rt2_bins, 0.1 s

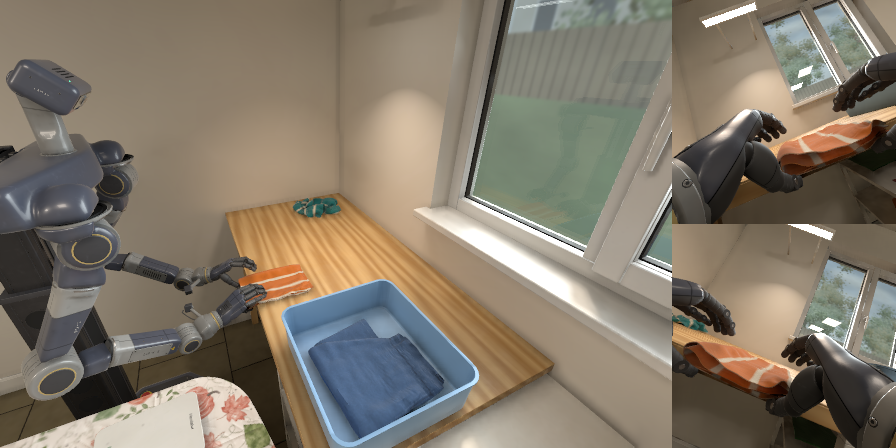R 413 -61 817, 79 37 -48, 52 0 86, 70, tips 15 5 124, 21 89 126, 4 89 126, -13 90 122, -28 92 108. L 415 67 817, 79 -37 -48, -52 0 -86, 70, tips 15 -4 125, 21 -89 125, 4 -89 125, -13 -90 121, -28 -91 108. Base. Camera 324 -935 1542, 37 81 -46, 91 -42 0

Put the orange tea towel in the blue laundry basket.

0 128 128 131 128 132 128 70 128 128 128 128 128 128 128 128 128 128 128 128 128 128 128 128 128 131 128 132 128 69 128 128 128 128 128 128 128 128 128 128 128 128 128 128 128 128 128 128
